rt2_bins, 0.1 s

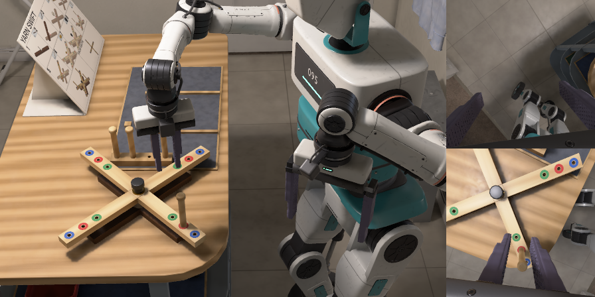R 504 -12 205, 0 -7 -100, -99 11 0, 32. L 310 391 321, 0 0 -100, 67 -74 0, 128. Base. Camera 789 1193 1287, -25 -72 -65, -94 35 -3

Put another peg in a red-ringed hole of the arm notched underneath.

0 131 105 126 116 128 148 190 128 128 128 128 128 128 0 128 128 128
